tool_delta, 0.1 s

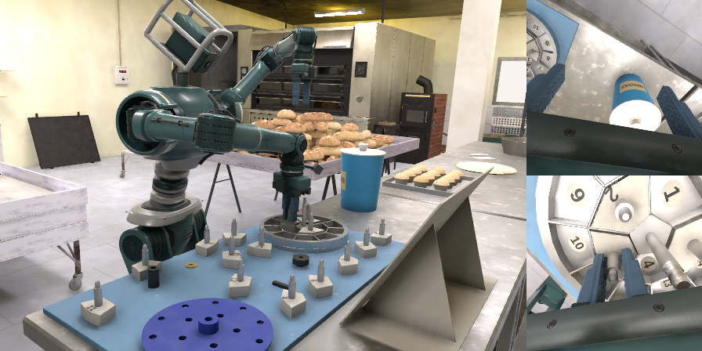R 88 373 1196, 0 100 1, 62 1 -78, 19. L 130 61 1494, 0 100 0, 36 0 93, 110. Base. Camera 436, 1 21 98, 100 -3 0

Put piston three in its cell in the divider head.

R500500500500500500506
